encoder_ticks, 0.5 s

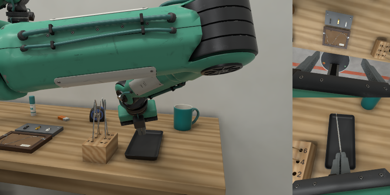R joints -50 104 29 120 -125 42 40, 560 -436 941, 58 1 -82, 26 -95 16, 1. L joints 108 15 -89 88 -73 96 -106, 567 -16 1160, 0 0 -100, 0 -100 0, 110. Torso joints 645. Camera -241 -628 1268, 94 21 -25, 22 -98 1
1482,3227,2379,3411,627,2531,2509,1,3272,2217,1038,3047,1214,3143,843,110,645

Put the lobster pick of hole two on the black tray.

1441,3243,2350,3386,501,2433,2770,0,3272,2217,1038,3047,1215,3143,843,110,645
